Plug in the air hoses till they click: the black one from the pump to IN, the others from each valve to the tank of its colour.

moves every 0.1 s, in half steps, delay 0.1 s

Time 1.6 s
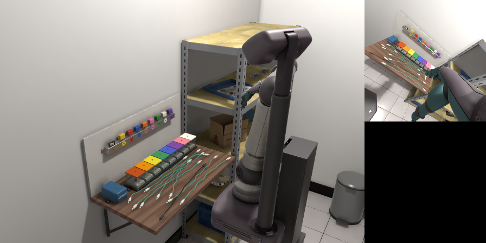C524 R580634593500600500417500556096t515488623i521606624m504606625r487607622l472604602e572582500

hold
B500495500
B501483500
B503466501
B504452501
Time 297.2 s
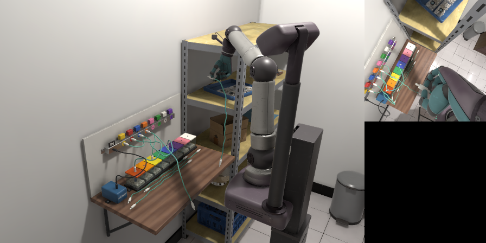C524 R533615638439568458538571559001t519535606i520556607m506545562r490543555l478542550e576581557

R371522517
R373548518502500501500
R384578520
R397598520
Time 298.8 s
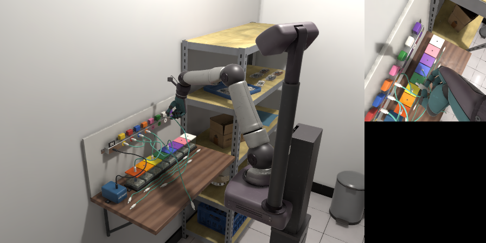C524 R479675652440568458538571560000t520536606i519556607m506545562r490543555l478542550e552594585

R439604528
R450584524
R458556522
R463534521t501511495i503488492
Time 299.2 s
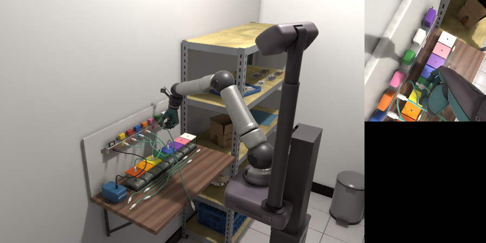C524 R469691657440568458538571560000t520536606i519556607m506545562r490543555l478542550e543604593

R475518516t501506498i502492495
Rt500506498
hold
hold
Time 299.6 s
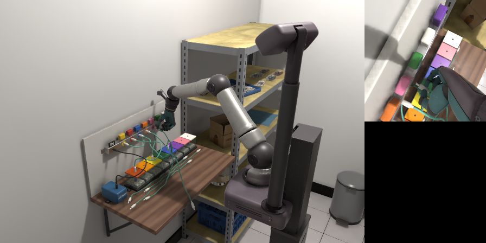C524 R465694659440568458538571560000t519535606i520556608m506545562r490543555l478542550e540609596

hold
hold
hold
hold
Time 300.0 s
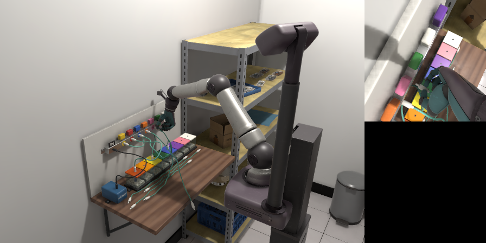C524 R465694659439568458538571560000t519535606i520556608m506545562r490543555l478542550e539609596

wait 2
R500498500497496496500
R499496502495492493500
R498496503494488490500
R498498503494486490500
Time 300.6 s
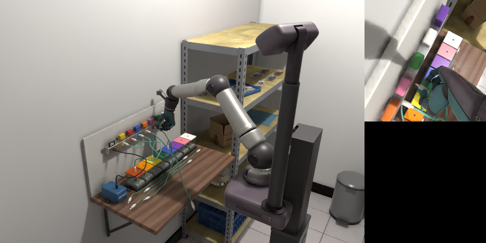C524 R465694659442568456538571560000t519535606i520556608m506545562r490543555l478542550e539610597

R498498503495490493500
R496498503
R495498504
R494498503
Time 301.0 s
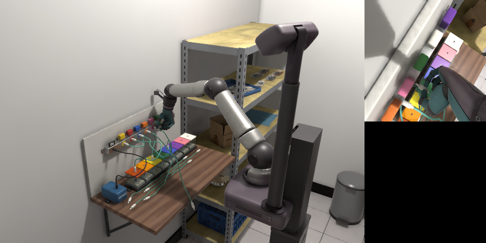C524 R464694660447569452538571560000t519535606i520556608m506545562r490543555l478542550e537613599

R493498505
R493498505
R492498507
R489498508t503509496i501490494
